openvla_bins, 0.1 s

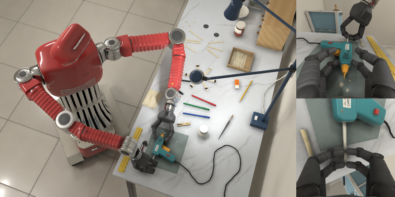R 8 354 1823, 42 58 70, 84 5 -55, 1, tips 18 -9 131, 18 8 131, -18 8 130, -18 -9 131. L 66 205 1883, -28 93 -23, -96 -24 15, 44, tips 18 30 147, 18 -30 147, -18 -21 146, -18 22 146. Camera 1767, -1 -50 -86

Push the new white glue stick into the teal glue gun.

129 127 129 128 128 128 0 128 128 128 128 128 128 128 128 128 128 128 128 128 128 128 128 128 128 88 128 128 128 128 128 128 128 128 128 128 128 128
